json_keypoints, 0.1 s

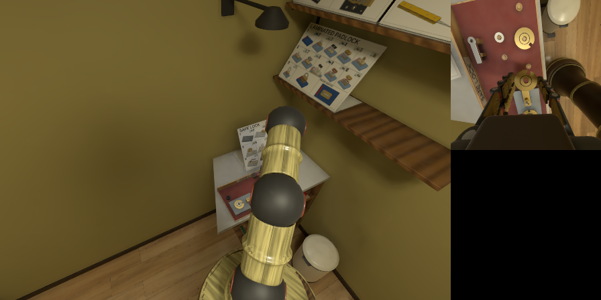R 273 -524 97, 0 -1 -100, -86 51 0, 54. Base. Camera 27 120 1084, 45 -54 -71, -77 -64 0
{"arm": {"points": [273.1, -522.5, 217.1, 304.9, -542.5, 97.2, 240.9, -505.0, 96.9]}, "base": [0.0, 0.0, 0.000]}

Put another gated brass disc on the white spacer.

{"arm": {"points": [296.6, -478.5, 217.4, 326.3, -489.9, 97.3, 266.7, -466.6, 97.4]}, "base": [0.2, 0.1, 0.000]}
